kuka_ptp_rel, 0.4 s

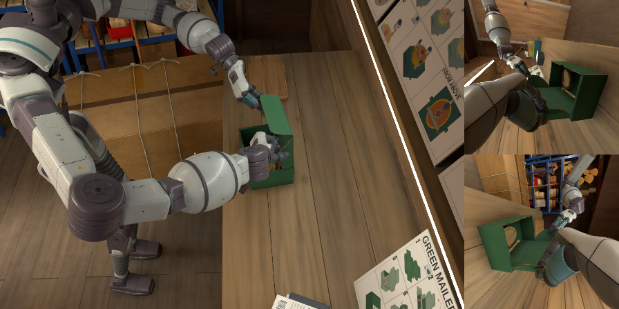R joints 88 55 -100 96 -33 29 40, 718 -133 183, 68 41 -61, -48 88 6, 0, tips 23 46 152, 25 65 154, 9 56 78. L joints 44 52 -51 119 46 -35 -47, 655 106 180, 79 -5 -61, 1 100 -7, 0, tips 22 -46 152, 33 -63 154, 9 -69 153. Torso joints 561. Base. Camera 693 -1173 1278, -9 68 -73, 100 7 -5

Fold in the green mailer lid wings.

R: PTP_REL {A1 4.56, A2 0.53, A3 -7.72, A4 7.20, A5 -4.97, A6 -16.57, A7 7.56}
L: PTP_REL {A1 -6.20, A2 -6.69, A3 4.74, A4 3.07, A5 -19.38, A6 -9.10, A7 10.38}
